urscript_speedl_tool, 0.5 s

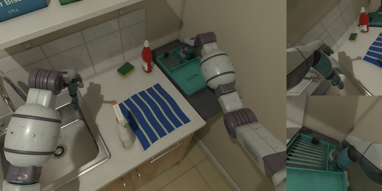R 254 889 923, -1 100 7, -22 -7 97, 2, tips 21 47 153, 30 68 155, 6 69 155. L -315 705 509, 0 100 0, 12 0 -99, 119, tips 21 14 152, 30 -130 154, 6 -130 154. Base. Camera 934, -2 82 57, 100 3 0

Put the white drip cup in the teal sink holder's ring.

speedl(in_tool([0.000, 0.000, 0.000, 0.00, 0.00, 0.00]), a=5) # right
rq_move(243) # right
set_thumb([-0.002, -0.024, 0.006]) # right
set_index([0.000, 0.016, 0.004]) # right
set_middle([0.000, 0.012, 0.003]) # right
speedl(in_tool([0.000, 0.000, 0.000, 0.00, 0.00, 0.00]), a=5) # left
rq_move(0) # left
set_thumb([0.000, 0.000, 0.000]) # left
set_index([0.000, 0.000, 0.000]) # left
set_middle([0.000, 0.000, 0.000]) # left
set_base([0.000, 0.000, 0.000])
